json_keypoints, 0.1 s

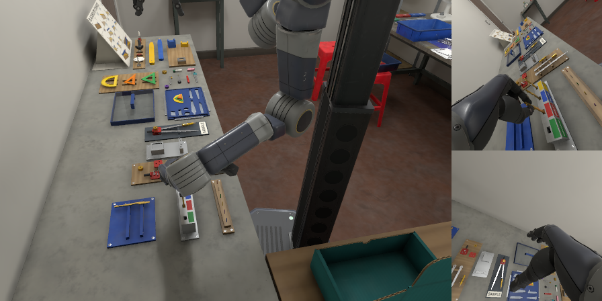R 427 -43 469, 0 0 -100, 100 0 0, 96, tips 15 -12 123, 21 106 124, 4 106 125, -13 107 122, -28 104 102. L 340 277 108, 14 -13 -98, -34 93 -17, 0, tips 15 -38 124, 16 -53 126, 7 -44 71, -9 -40 62, -21 -39 57. Base. Camera 187 850 700, 5 -78 -62, -100 -7 0
{"right": {"points": [427.0, -42.5, 588.7, 368.8, -42.8, 468.8, 484.8, -42.8, 468.5], "thumb": [14.9, -12.0, 123.1], "index": [21.1, 105.6, 124.2], "middle": [3.9, 106.3, 125.3], "ring": [-12.6, 106.7, 121.6], "little": [-28.2, 104.3, 102.2]}, "left": {"points": [322.6, 292.3, 225.7, 336.5, 286.5, 106.2, 343.2, 268.0, 109.6], "thumb": [15.2, -37.6, 123.9], "index": [16.3, -53.4, 125.6], "middle": [6.5, -43.6, 70.7], "ring": [-9.5, -40.5, 62.3], "little": [-21.2, -39.4, 56.8]}, "base": [0.0, 0.0, 0.000]}

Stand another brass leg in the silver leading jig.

{"right": {"points": [427.1, -42.4, 588.6, 368.8, -42.6, 468.7, 484.8, -42.7, 468.5]}, "left": {"points": [322.6, 292.1, 216.0, 336.5, 286.4, 96.5, 343.2, 267.9, 99.8], "thumb": [15.8, -40.4, 123.0], "index": [16.7, -50.6, 124.8], "middle": [6.5, -43.5, 70.6], "ring": [-9.5, -40.5, 62.1], "little": [-21.0, -39.4, 56.8]}, "base": [0.1, 0.0, 0.000]}
